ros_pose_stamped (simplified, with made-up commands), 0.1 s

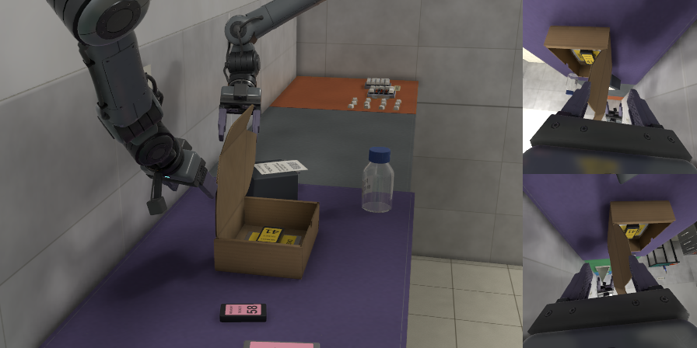R 438 -198 202, -30 69 -66, -90 -44 -5, 66. L 346 132 201, 10 -75 -65, 99 9 5, 67. Base. Camera -318 1109 640, 44 -83 -33, -88 -47 0
right_pose: {position: {x: 0.4375, y: -0.1980, z: 0.2017}, orientation: {x: -0.777, y: 0.474, z: 0.340, w: 0.237}}
right_gripper: {position: 0.0664}
left_pose: {position: {x: 0.3455, y: 0.1317, z: 0.2012}, orientation: {x: 0.619, y: 0.666, z: -0.264, w: 0.321}}
left_gripper: {position: 0.0666}
base: {forward: 0.0000, left: 0.0000, turn_left: 0.000}

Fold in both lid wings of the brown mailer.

right_pose: {position: {x: 0.4159, y: -0.1924, z: 0.2004}, orientation: {x: -0.774, y: 0.475, z: 0.343, w: 0.240}}
right_gripper: {position: 0.0660}
left_pose: {position: {x: 0.3299, y: 0.1161, z: 0.2002}, orientation: {x: 0.615, y: 0.668, z: -0.264, w: 0.325}}
left_gripper: {position: 0.0662}
